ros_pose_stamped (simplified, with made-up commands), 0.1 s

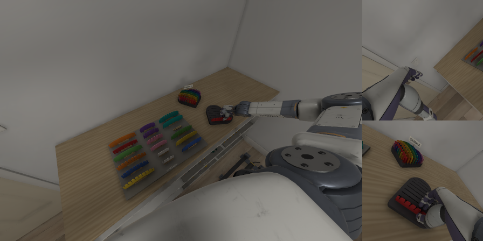R 484 -545 50, 5 4 -100, 94 -33 4, 16, tips 15 35 124, 21 66 125, 4 66 125, -10 41 67, -21 38 63. L 357 513 489, 0 0 -100, -100 0 0, 96, tips 15 12 123, 21 -106 124, 4 -106 125, -13 -107 122, -28 -104 102. Base. Head -26 50. Camera 119 -34 687, 57 -28 -77, -44 -90 0
right_pose: {position: {x: 0.4843, y: -0.5446, z: 0.0497}, orientation: {x: -0.814, y: -0.581, z: -0.033, w: 0.001}}
right_gripper: {position: 0.0161}
right_thumb: {thumb_x: 0.0153, thumb_y: 0.0349, thumb_z: 0.1244}
right_index: {index_x: 0.0209, index_y: 0.0660, index_z: 0.1254}
right_middle: {middle_x: 0.0042, middle_y: 0.0658, middle_z: 0.1250}
right_ring: {ring_x: -0.0101, ring_y: 0.0410, ring_z: 0.0671}
right_little: {little_x: -0.0209, little_y: 0.0379, little_z: 0.0626}
left_pose: {position: {x: 0.3574, y: 0.5127, z: 0.4891}, orientation: {x: 0.707, y: -0.707, z: 0.000, w: 0.000}}
left_gripper: {position: 0.0960}
left_thumb: {thumb_x: 0.0150, thumb_y: 0.0120, thumb_z: 0.1231}
left_index: {index_x: 0.0211, index_y: -0.1057, index_z: 0.1242}
left_middle: {middle_x: 0.0040, middle_y: -0.1062, middle_z: 0.1253}
left_ring: {ring_x: -0.0126, ring_y: -0.1069, ring_z: 0.1215}
left_little: {little_x: -0.0282, little_y: -0.1044, little_z: 0.1022}
base: {forward: 0.0000, left: 0.0000, turn_left: 0.000}
head: {pan: -0.460, tilt: 0.879}

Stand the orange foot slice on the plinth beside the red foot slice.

right_pose: {position: {x: 0.4843, y: -0.5435, z: 0.0607}, orientation: {x: -0.814, y: -0.581, z: -0.033, w: 0.001}}
right_gripper: {position: 0.0159}
right_thumb: {thumb_x: 0.0159, thumb_y: 0.0348, thumb_z: 0.1244}
right_index: {index_x: 0.0213, index_y: 0.0659, index_z: 0.1247}
right_middle: {middle_x: 0.0042, middle_y: 0.0659, middle_z: 0.1250}
right_ring: {ring_x: -0.0107, ring_y: 0.0403, ring_z: 0.0667}
right_little: {little_x: -0.0213, little_y: 0.0377, little_z: 0.0628}
left_pose: {position: {x: 0.3573, y: 0.5129, z: 0.4890}, orientation: {x: 0.707, y: -0.707, z: 0.000, w: 0.000}}
head: {pan: -0.459, tilt: 0.879}
